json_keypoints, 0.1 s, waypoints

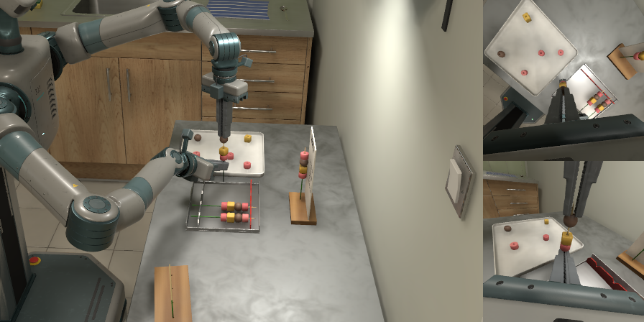R 637 -29 60, 55 72 -43, 80 -61 0, 2. L 639 -28 171, 1 0 -100, 80 -60 1, 7. Base. Camera 695 -1573 1005, 0 86 -51, 100 2 3
{"right": {"points": [571.9, -114.7, 111.7, 628.8, -22.0, 59.8, 646.0, -35.1, 59.9]}, "left": {"points": [638.0, -27.5, 291.3, 649.6, -36.0, 171.5, 628.3, -20.1, 171.2]}, "base": [0.0, 0.0, 0.000]}

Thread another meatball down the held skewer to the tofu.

{"right": {"points": [573.5, -114.4, 110.6, 630.6, -22.5, 57.8, 646.6, -34.5, 57.9]}, "left": {"points": [639.1, -26.5, 256.0, 650.3, -35.4, 136.0, 627.7, -18.5, 136.0]}, "base": [0.4, 0.5, 0.000]}
